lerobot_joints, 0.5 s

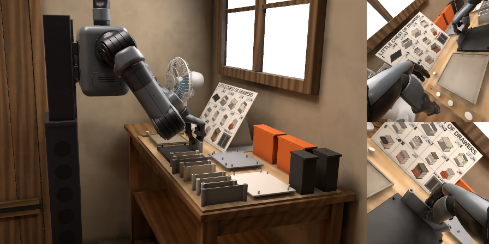R joints 28 27 -75 111 -8 -82 77, 440 45 816, 8 -2 -100, 99 14 7, 2, tips 16 38 124, 24 57 125, 6 55 125, -14 43 56. L joints -37 53 23 132 72 -59 -20, 381 398 898, 1 -2 -100, -87 49 -2, 72, tips 17 -2 124, 27 -90 125, 6 -91 125, -13 -40 67. Torso joints 675. Base. Camera -106 -1544 1262, 29 93 -21, 96 -29 1
{"right_j1.pos": 28.1, "right_j2.pos": 26.5, "right_j3.pos": -75.0, "right_j4.pos": 111.3, "right_j5.pos": -7.5, "right_j6.pos": -82.1, "right_j7.pos": 77.4, "right_grip.pos": 2, "right_thumb_x.pos": 16.3, "right_thumb_y.pos": 37.8, "right_thumb_z.pos": 123.9, "right_index_x.pos": 24.4, "right_index_y.pos": 57.2, "right_index_z.pos": 124.5, "right_middle_x.pos": 5.6, "right_middle_y.pos": 54.8, "right_middle_z.pos": 124.9, "right_ring_x.pos": -13.6, "right_ring_y.pos": 43.2, "right_ring_z.pos": 56.0, "left_j1.pos": -37.1, "left_j2.pos": 53.5, "left_j3.pos": 22.6, "left_j4.pos": 131.9, "left_j5.pos": 72.3, "left_j6.pos": -59.4, "left_j7.pos": -20.1, "left_grip.pos": 75, "left_thumb_x.pos": 17.1, "left_thumb_y.pos": -1.5, "left_thumb_z.pos": 123.6, "left_index_x.pos": 27.5, "left_index_y.pos": -89.6, "left_index_z.pos": 124.9, "left_middle_x.pos": 5.6, "left_middle_y.pos": -91.1, "left_middle_z.pos": 124.6, "left_ring_x.pos": -13.1, "left_ring_y.pos": -40.1, "left_ring_z.pos": 66.9, "t1.pos": 674.6, "forward.pos": 0.0, "left.pos": 0.0, "turn_left.pos": 0.0}

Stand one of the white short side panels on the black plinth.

{"right_j1.pos": 28.1, "right_j2.pos": 26.5, "right_j3.pos": -75.1, "right_j4.pos": 111.2, "right_j5.pos": -7.6, "right_j6.pos": -82.1, "right_j7.pos": 77.5, "right_grip.pos": 21, "right_thumb_x.pos": 16.3, "right_thumb_y.pos": 28.6, "right_thumb_z.pos": 123.9, "right_index_x.pos": 24.7, "right_index_y.pos": 64.5, "right_index_z.pos": 124.5, "right_middle_x.pos": 5.6, "right_middle_y.pos": 64.4, "right_middle_z.pos": 124.9, "right_ring_x.pos": -13.4, "right_ring_y.pos": 40.2, "right_ring_z.pos": 64.8, "left_j1.pos": -37.1, "left_j2.pos": 53.5, "left_j3.pos": 22.6, "left_j4.pos": 132.0, "left_j5.pos": 72.3, "left_j6.pos": -59.4, "left_j7.pos": -20.1, "left_grip.pos": 31, "left_thumb_x.pos": 17.1, "left_thumb_y.pos": -22.6, "left_thumb_z.pos": 123.7, "left_index_x.pos": 25.5, "left_index_y.pos": -66.9, "left_index_z.pos": 124.9, "left_middle_x.pos": 5.6, "left_middle_y.pos": -67.4, "left_middle_z.pos": 124.7, "left_ring_x.pos": -12.9, "left_ring_y.pos": -40.2, "left_ring_z.pos": 66.8, "t1.pos": 674.5, "forward.pos": 0.0, "left.pos": 0.0, "turn_left.pos": 0.0}
